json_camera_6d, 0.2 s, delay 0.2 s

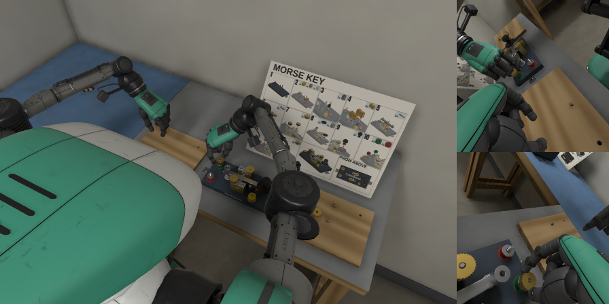R -27 21 1024, -1 64 76, -100 6 -6, 3, tips 2 34 124, 27 59 126, 7 45 69, -10 42 61, -22 41 56. L -228 -67 1041, -1 64 77, -87 -39 31, 15, tips 15 -25 124, 15 -68 126, 6 -43 74, -10 -40 66, -21 -39 59. Base. Camera 849, 1 -64 -77
{"right": {"position": [-0.027, 0.021, 1.024], "rotation": [0.085, 0.762, -0.642, -0.996, 0.061, -0.061], "gripper": 0.003, "thumb": [0.002, 0.034, 0.124], "index": [0.027, 0.059, 0.126], "middle": [0.007, 0.045, 0.069], "ring": [-0.010, 0.042, 0.061], "little": [-0.022, 0.041, 0.056]}, "left": {"position": [-0.228, -0.067, 1.041], "rotation": [-0.499, 0.661, -0.561, -0.867, -0.389, 0.313], "gripper": 0.015, "thumb": [0.015, -0.025, 0.124], "index": [0.015, -0.068, 0.126], "middle": [0.006, -0.043, 0.074], "ring": [-0.010, -0.040, 0.066], "little": [-0.021, -0.039, 0.059]}, "base": [0.000, 0.000, 0.000]}

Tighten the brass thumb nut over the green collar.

{"right": {"position": [-0.027, 0.022, 1.025], "rotation": [0.085, 0.762, -0.641, -0.996, 0.061, -0.060], "gripper": 0.000, "thumb": [0.015, 0.040, 0.122], "index": [0.019, 0.054, 0.122], "middle": [0.007, 0.045, 0.069], "ring": [-0.010, 0.042, 0.062], "little": [-0.021, 0.041, 0.056]}, "left": {"position": [-0.228, -0.067, 1.041], "rotation": [-0.499, 0.660, -0.561, -0.867, -0.389, 0.313], "gripper": 0.015, "thumb": [0.015, -0.025, 0.124], "index": [0.015, -0.068, 0.126], "middle": [0.006, -0.043, 0.074], "ring": [-0.010, -0.040, 0.065], "little": [-0.021, -0.039, 0.059]}, "base": [0.000, 0.000, 0.000]}
